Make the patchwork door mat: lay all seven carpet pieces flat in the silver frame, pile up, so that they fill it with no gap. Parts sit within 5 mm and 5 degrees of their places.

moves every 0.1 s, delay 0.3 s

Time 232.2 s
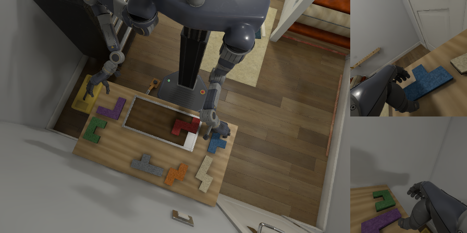C578 R388748337483580443413460470068t515505624i521588626m504588625r488588622l472589609e400682440 L564775281497599490405501533067t515494625i521412626m504412625r488411622l473409609e562752366

hold
hold
R502499500
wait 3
L502506501t500497500i500504500m500505500r500505500l500504500
L502512500500500501500l500505500
L501514500i500504500m500505500r500505500l500505500
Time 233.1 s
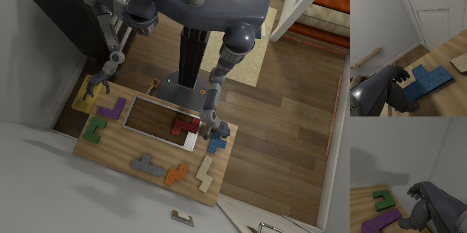C578 R389748337483580443413460470068t515505624i521588626m504588625r488588622l472589609e400682440 L564775281497599490405500533067t515494625i521412626m504412625r488411622l473409609e562752366

L501512501t500497500i500504500m500505500r500505500l500505500
L501507501i500504500m500505500r500505500l500506500
Lt500497500i500504500m500505500r500505500l500505500
Lt499497500i500505500m500505500r500505500l500505500
Lt499496500i500505500m500505500r500505500l500506500
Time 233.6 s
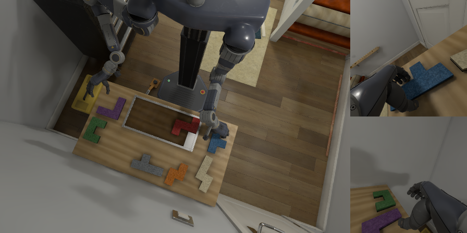C578 R389748337483580443413460470068t515505624i521588626m504588625r488588622l472589609e400682440 L564781281496599490405500533057t515490625i521418626m504419625r488418622l473417609e563752368

Lt500496500i500505500m500505500r500505500l500505500
Lt500496500i500506500m500499500r500505500l500505500
Lt500500499i500506500r500505500l500505500
Lt500492499i500504499m500503499r500501500l500503500
Lt502475495i500511497m500508498r500503499
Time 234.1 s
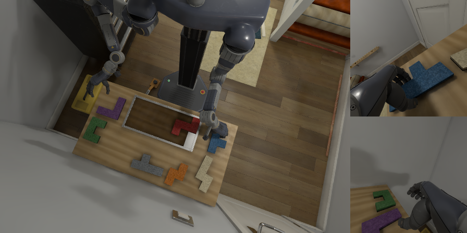C578 R389748337483580443413460470068t515505624i521588626m504588625r488588622l472589609e400682440 L564781281496599490405500533047t515487625i521425626m504425626r488426622l473426609e563752368

Lt503460489i500518495m500512497r500505499
Lt504458487i499521494m500511497
R502499501 Lt503458486i499523493m500513496l500502500
Lr501506498
hold
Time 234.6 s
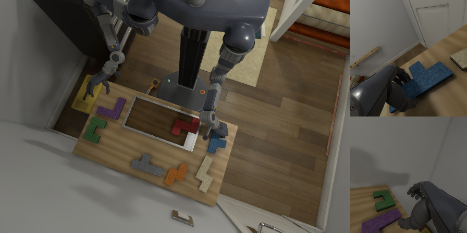C578 R389748337483580443413460470068t515505624i521588626m504588625r488588622l472589609e400682440 L564781281496599490405500533043t516484624i521427625m504427625r487427622l473430609e563752368

hold
hold
L502499500
hold
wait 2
L500494501
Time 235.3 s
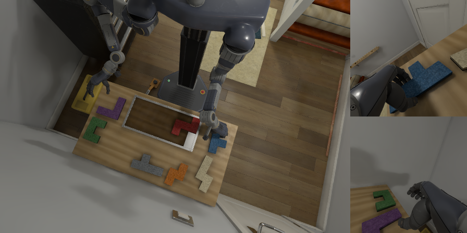C578 R389748337483580443413460470068t515505624i521588626m504588625r488588622l472589609e400682440 L564781281496599490405500533042t516484624i520426625m503427625r488428621l472432609e563752368

L500487501t501459486r500505499
L496474503500503500500
L491465505500508500500
L485473509500513500500
L482488511500516500500
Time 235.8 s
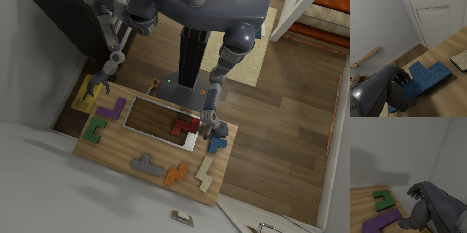C578 R389748337483580443413460470068t515505624i521588626m504588625r488588622l472589609e400682440 L563775281496599490406500534042t516484624i520426625m503427625r487428621l472432609e562752366

L480498512499518501500
L479500512499518501500
L478500512500518500500
L479499512500519500500
L479499512500519501500
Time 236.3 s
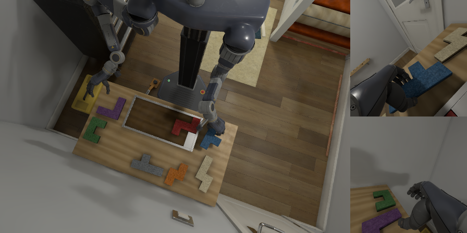C578 R389748337483580443413460470068t515505624i521588626m504588625r488588622l472589609e400682440 L553769287493599491420500560042t516484624i520426625m503427625r487428621l472432609e566751372

L479499512500518501500t500459486
L479499512499518501500
L479500512499518501500
L480500512500518500500
L479499512500518500500
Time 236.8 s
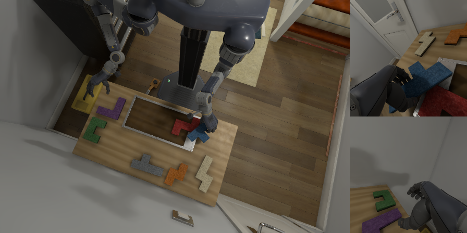C578 R389748337483580443413460470068t515505624i521588626m504588625r488588622l472589609e400682440 L540768293490599494446500584042t515484624i520427625m503427625r487427621l472432609e572750378

L479499511500518501500
L479499511500518501500
L479499512500518501500
L479499512500518501500
L479500512500518501500
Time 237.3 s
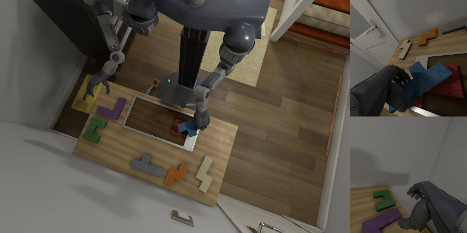C578 R389748337483580443413460470068t515505624i521588626m504588625r488588622l472589609e400682440 L528769299489599498477500597042t515484624i520427625m503427625r487427621l472432609e576748381

L479501512500518501500
L479504512500518501500
L479508512500518501500
L480510511500518501500
L481509510500517501500
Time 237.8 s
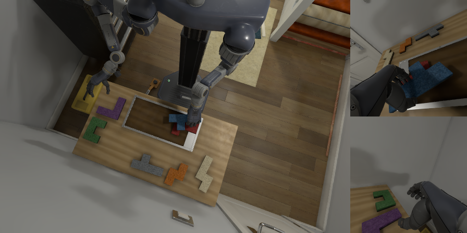C578 R389748337483580443413460470068t515505624i521588626m504588625r488588622l472589609e400682440 L516769305488599502511500599042t515484624i520427625m503427625r487427621l472432609e578748381

L486505508500512500500
L492502505500507500500
L496500503500504501500
hold
hold
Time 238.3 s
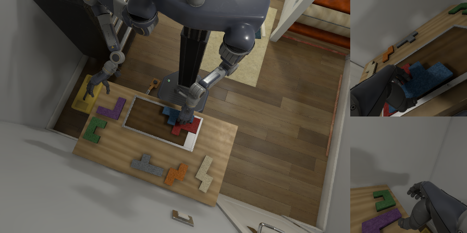C578 R389748337483580443413460470068t515505624i521588626m504588625r488588622l472589609e400682440 L507774310489599505536499593042t515484624i520427625m503427625r487427621l472432609e579748380

hold
L501501501
L501503502
L502504502500499500500
L502503501
L501502500
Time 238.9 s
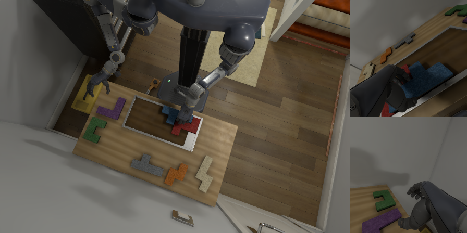C578 R389748337483580443413460470068t515505624i521588626m504588625r488588622l472589609e400682440 L506774310488599505538500593042t515484624i520427625m503427625r487427621l472432609e579748381

L501503500
L501503500
L502502499
L503500498500501501500
L502499498
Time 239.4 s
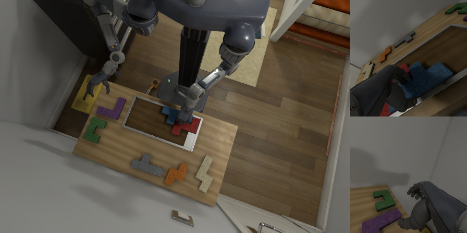C578 R389748337483580443413460470068t515505624i521588626m504588625r488588622l472589609e400682440 L506776310489599505537499593042t515484624i520427625m503427625r487427621l472432609e580748381

hold
hold
L501499500t500463490i500521495m501512497
L501499499499500500500t499482497i500510498m501506499r500502500
Lt500501500i500499500m500499500r500499500
L500499500500500500500t500501500i500498500m500498500r500498500l500498500
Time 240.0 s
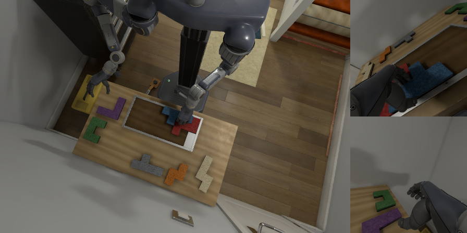C578 R389748337483580443413460470068t515505624i521588626m504588625r488588622l472589609e400682440 L507777309488599505538500593042t515484624i520427625m503427625r487427621l472432609e579748381

Lt500502500i500497500m499497500r500497500l500496500
Lt500503500i500496500m500496500r500496500l500495500
Lt500507499i500491500m500491500r500491500l500485500
Lt500504500i500494500m500494500
Lt500501500m500496500
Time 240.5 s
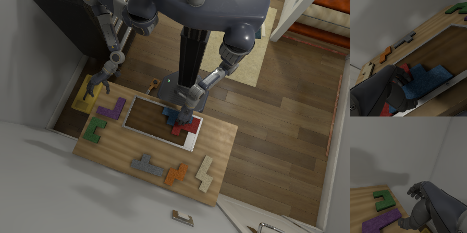C578 R389748337483580443413460470068t515505624i521588626m504588625r488588622l472589609e400682440 L506777309488599505538500593048t514487625i521424625m503424625r487424622l473429609e579748381

Ll500497500
L502499500t501498500
L503493497500498500500
L505487492500495501500
L509485483499491504500
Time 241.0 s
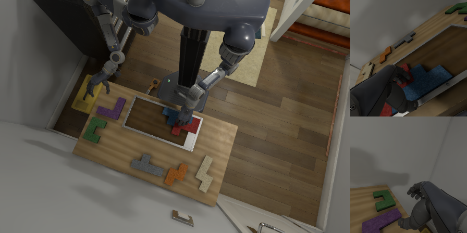C578 R389748337483580443413460470068t515505624i521588626m504588625r488588622l472589609e400682440 L507776309488599505538500593059t515491624i521417626m503417625r487416622l472414609e579748381

L514486476498487507500t500504500i500495500m501496500r500496500l500496500
L515488475497486509500t500505500m501495500r500495500l501497500
L514489476495486511500m500496500
L513491479494487512500l500499500
L512493481493488512500
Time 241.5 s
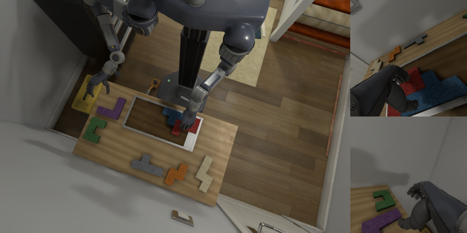C578 R389748337483580443413460470068t515505624i521588626m504588625r488588622l472589609e400682440 L511769299479598499520505598065t515493624i521413626m504413625r487413622l472410609e576749381

L512495481493488512500
L512497481493489512500
L512499480493488512500
L513500479493487511500e501498505
L513500476494486510500
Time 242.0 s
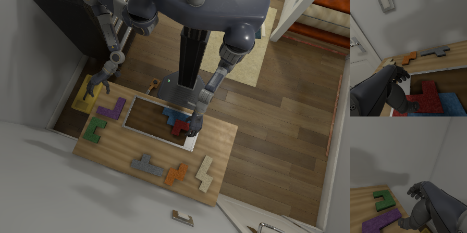C578 R389748337483580443413460470068t515505624i521588626m504588625r488588622l472589609e400682440 L517766287460590481495519598068t515495624i521412626m504412625r487411622l473410609e577747387

L514500472495485508500
L515500468498484506500
L516500466501483505500
L516500465502482504500
L516500465501482503500
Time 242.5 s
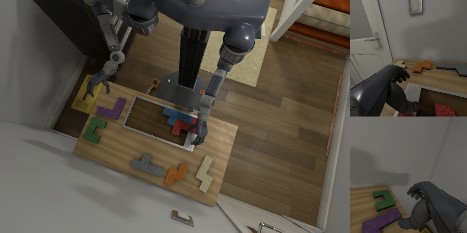C578 R389748337483580443413460470068t515505624i521588626m504588625r488588622l472589609e400682440 L523766272454580461466524591068t515495624i521412626m504412625r487411622l473410609e573748385

L516499465502483503500
L516500466504483502500
L514501469506484499500
L512502471509486497500
L511503473512487496500
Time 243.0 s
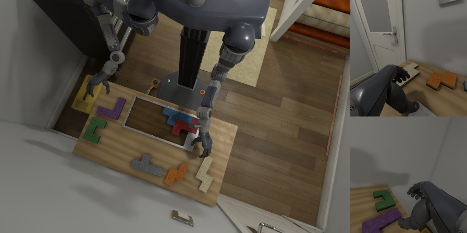C578 R389748337483580443413460470068t515505624i521588626m504588625r488588622l472589609e400682440 L532766252463579451437517575068t515495624i521412626m504412625r487411622l473410609e563752368

L510504475513488495500
L510505476513489495500
L510506477513489496500
L510508478514489497500
L509510479513490498500
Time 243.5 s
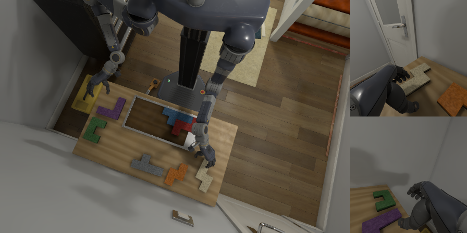C578 R389748337483580443413460470068t515505624i521588626m504588625r488588622l472589609e400682440 L538769238480591462421508561068t515495624i521412626m504412625r487411622l473410609e553749344

L507511485509493498500
L504510492505496499500
L503507498
L502504500
hold
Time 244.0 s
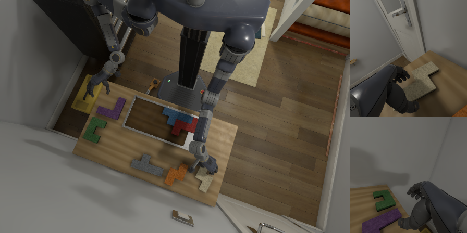C578 R389748337483580443413460470068t515505624i521588626m504588625r488588622l472589609e400682440 L542774229489597479413500549068t515495624i521412626m504412625r487411622l473410609e547741328

hold
hold
L500506500t500498500r500504500l500504500
L500512500t500490500i500504500m500503500r500506500l500505500
L501514501t500496500i500503500r500503500l500501500
L501512501t500495500i500504500m500505500r500505500l499498499
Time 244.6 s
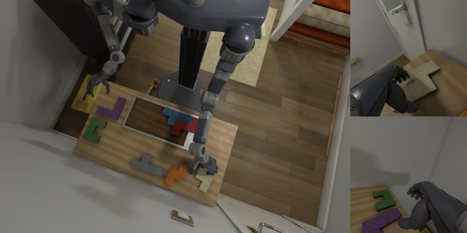C578 R389748337483580443413460470068t515505624i521588626m504588625r488588622l472589609e400682440 L543776228489597479412500548068t515495624i521412626m504412625r487411622l473410609e547741328

L501506501t500496500i500505500m500505500r500505500l499497498
L501502501m500505500r500505500l499497498
Lt500496500i500505500m500505500r500505500l499497498
Lt500496500i500505500m500505500r500505500l499497498
Li500505500m500505500r500505500l499492498
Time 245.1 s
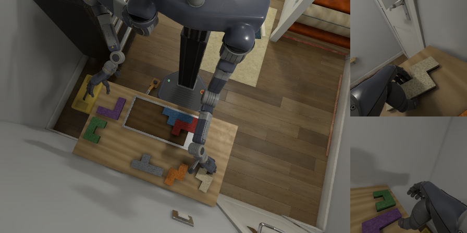C578 R389748337483580443413460470068t515505624i521588626m504588625r488588622l472589609e400682440 L542781229489597479412500548053t515486624i521418626m504418625r487420622l474417611e547741328

Lt500501500i500505500m500505500r500501500
Lt500499500i500501500m500501500
Lt501482497i500508499m500503499r500502500
Lt502466492i500515497m500507498r501504499l500501500
Lt503458486i500521495m500511497r501506499
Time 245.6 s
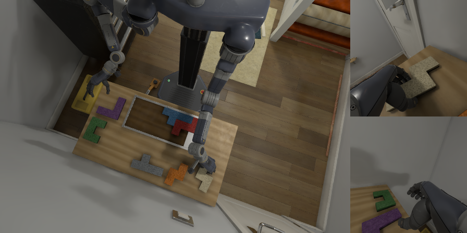C578 R389748337483580443413460470068t515505624i521588626m504588625r488588622l472589609e400682440 L542781228489597479413500548047t515486625i521424626m504424626r487424622l473411609e547741328

Lt503461486i500522494l500502501
Lt503460486i499524494m501513497l500502501
L501498501
L501493500l500501500
L501486501m500513496r500506499l500499500
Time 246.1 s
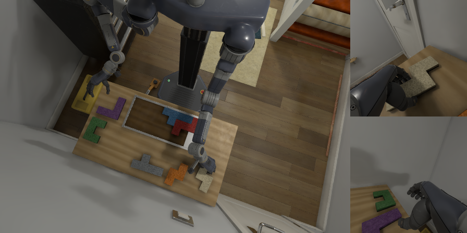C578 R389748337483580443413460470068t515505624i521588626m504588625r488588622l472589609e400682440 L542781229489597479413500548042t516482624i521424626m504424625r488424622l472412609e547741328

L498472504500504501500
L494464507500509501500
L491473511499513500500
L488489514499517500500
L487497515500519500500
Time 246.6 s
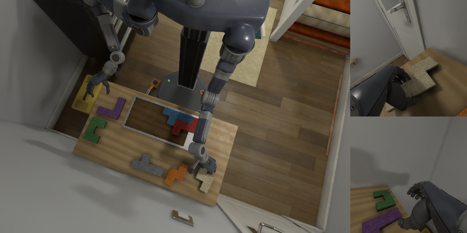C578 R389748337483580443413460470068t515505624i521588626m504588625r488588622l472589609e400682440 L541773229487597479415500552042t517482624i520424626m503424625r487425621l473413610e547741329

L488499514500519500500
L488499514500519500500t501460485
L487499515500519501500
L487499515500519501500
L487500515500518500500
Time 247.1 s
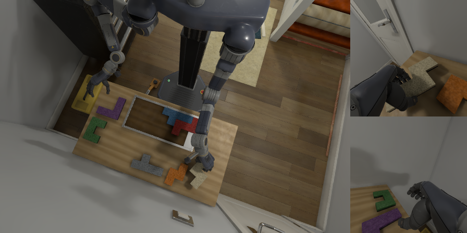C578 R389748337483580443413460470068t515505624i521588626m504588625r488588622l472589609e400682440 L534769237482597484436500577042t517482624i520424626m503424625r487425621l473413610e551746337

L487499514499518500500
L487499515499519501500
L487499515500519501500t500460485
L487499514500519501500
L487500514500519500500
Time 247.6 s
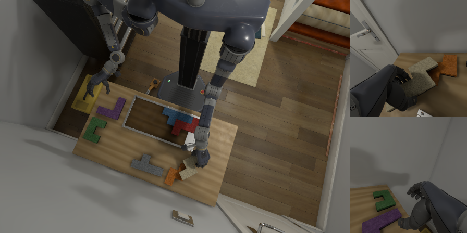C578 R389748337483580443413460470068t515505624i521588626m504588625r488588622l472589609e400682440 L526768245477597491466500594042t517481624i520424626m503424625r487425621l473413610e554749344

L487499515500518500500
L487499515500518501500
L487499515500519501500
L487499514500519501500
L487499514500519500500
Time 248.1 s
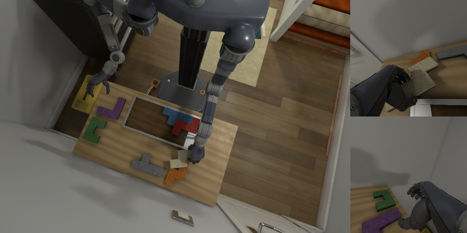C578 R389748337483580443413460470068t515505624i521588626m504588625r488588622l472589609e400682440 L518769253476597500501500600042t516482624i520424626m503424625r487425621l473413610e556750347

L487499515500519500500t500460486m501513496
L486499515500519501500
L486499515500518501500
L487499514500518501500
L487499514500519501500
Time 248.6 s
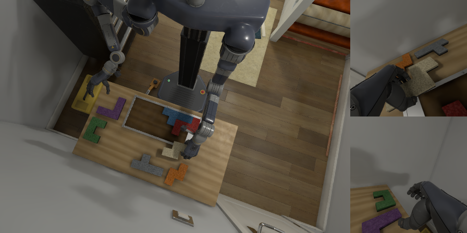C578 R389748337483580443413460470068t515505624i521588626m504588625r488588622l472589609e400682440 L510768261477597509537500593042t516482624i520424626m503424625r487425621l473413610e557750347

L487499514500519500500
L486500515501519500500
L486499515500518501500
L486499515500518501500
L486499515500519500500
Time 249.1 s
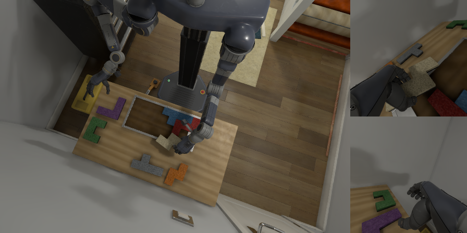C578 R389748337483580443413460470068t515505624i521588626m504588625r488588622l472589609e400682440 L502769269482597517567500574042t515482624i520424626m504424625r487425622l473413610e556749344

L486499515500519500500
L486499515501518501500
L486499515501519501500
L487499515500519500500
L487498515500518500500
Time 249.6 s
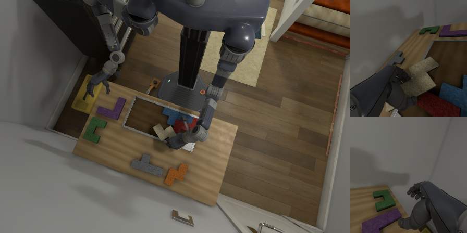C578 R389748337483580443413460470068t515505624i521588626m504588625r488588622l472589609e400682440 L494769277488597522589500547042t515482624i520424626m504424625r487425622l473413610e555747339

L486499515500518501500
L486499515500519501500
L486500515501519500500
L486503515501518500500
L486507515500518501500
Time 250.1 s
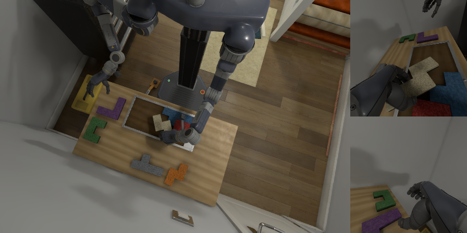C578 R389748337483580443413460470068t515505624i521588626m504588625r488588622l472589609e400682440 L486769285497597525599500513042t515482624i520424626m504424625r487425622l473413610e551744333

L487510515500518501500
L488510514500517500500
L491506511500513500500
L495502507500508501500
L498500503
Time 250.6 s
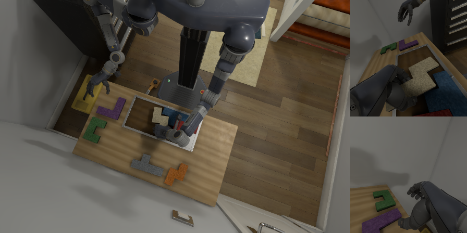C578 R389748337483580443413460470068t515505624i521588626m504588625r488588622l472589609e400682440 L478772292506597525598500478042t515482624i520424626m504424625r487425622l473413610e546741328

L500499502501501500500
hold
hold
hold
L501500501
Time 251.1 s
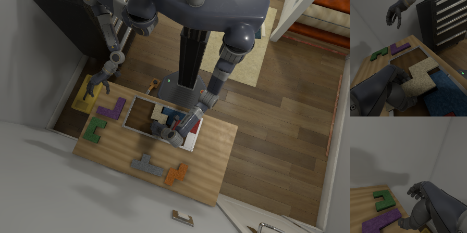C578 R389748337483580443413460470068t515505624i521588626m504588625r488588622l472589609e400682440 L476774295508596525595500467042t515482624i520424626m504424625r487425622l473413610e545740326

L501502501501501500500
L502504501501502500500
L501503500
L501503500
L501503501
L502504501
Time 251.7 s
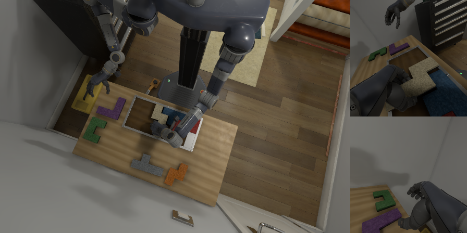C578 R389748337483580443413460470068t515505624i521588626m504588625r488588622l472589609e400682440 L476775295509596526594500466042t515482624i520424626m504424625r487425622l473413610e545739326

L502504502
L503503502
L502502502t499460485i501524493
L502501501
L501503501
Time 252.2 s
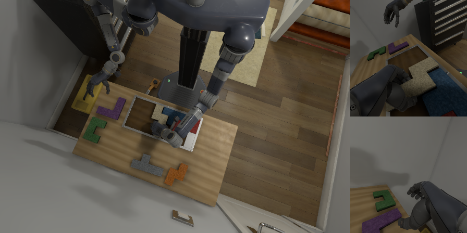C578 R389748337483580443413460470068t515505624i521588626m504588625r488588622l472589609e400682440 L476778295509596526594500466042t515482624i520424626m504424625r487425622l473413610e545740327

L501504501
L501504501500501500500t502460486i499522494
L502503502500502500500
L502501501500502501500
hold
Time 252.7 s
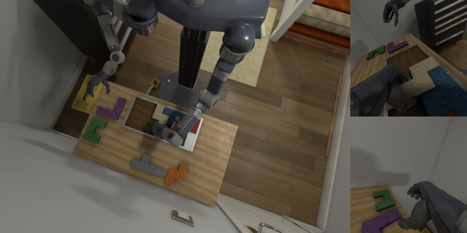C578 R389748337483580443413460470068t515505624i521588626m504588625r488588622l472589609e400682440 L476780296509596526594500466042t514482624i522425625m504424625r487424622l473413610e545740327

hold
L501498502
L501495502499500500500
L502492501t503459486
R501499501 L502490501498500500500
L501490501
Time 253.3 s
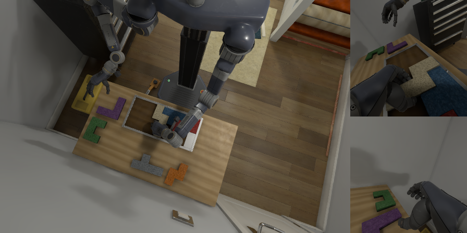C578 R389748337483580443413460470068t515505624i521588626m504588625r488588622l472589609e400682440 L476780296509596525593501464042t514482624i521425625m504424625r487424622l473413610e545740327

L501491501499500501500
L500493499499498501500
L500496498500496500500
L500498498500497500500
L501498499500498500500
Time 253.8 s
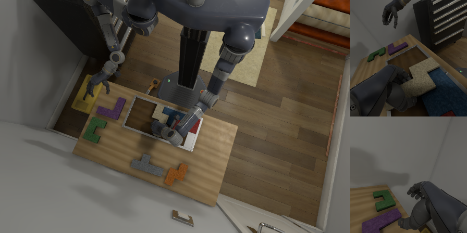C578 R389748337483580443413460470068t515505624i521588626m504588625r488588622l472589609e400682440 L476775296508597523594500465042t514482624i521425625m504424625r487424622l473413610e546741328

hold
L501499501
hold
Lt504459486i499523494r500506499
hold
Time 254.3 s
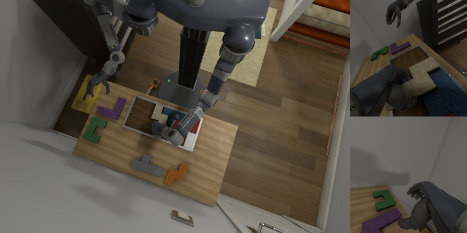C578 R389748337483580443413460470068t515505624i521588626m504588625r488588622l472589609e400682440 L476775295508597523595500469042t514482624i521425625m504424625r487424622l473413610e546741328

L501500500501500500500
L501501500
L501502500501500500500
L501502501
L501503501
L501504501
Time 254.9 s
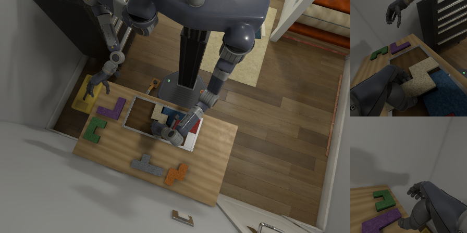C578 R389748337483580443413460470068t515505624i521588626m504588625r488588622l472589609e400682440 L476776295508597524595500469042t515482624i521425625m504425625r487424621l473413610e545741328

L502504502
L503503502
L503502501
L502501501
L501503501
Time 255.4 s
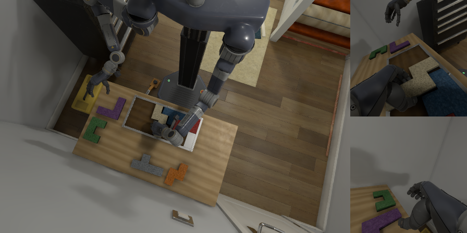C578 R389748337483580443413460470068t515505624i521588626m504588625r488588622l472589609e400682440 L476778296508597524595500469042t515482624i521425625m504425625r487424621l473413610e546741328

L501504501
L501504502500501500500
L501503502500502500500
hold
hold
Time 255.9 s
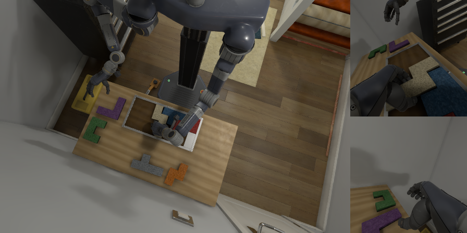C578 R389748337483580443413460470068t515505624i521588626m504588625r488588622l472589609e400682440 L476780296508597524595500469042t515482624i521425625m504425625r487424621l473413610e546741329

L502500502500501500500t502468491i499518496m501510498r500504499
L501500502500503500500t501489498i500506499m500503499r500501500
L501500502t500501500i500499500m500499500r500499500
Lt500502500i501498500m500498500r500497500l500498499
Lt500502500i500497500m500497500r500496500l500496499
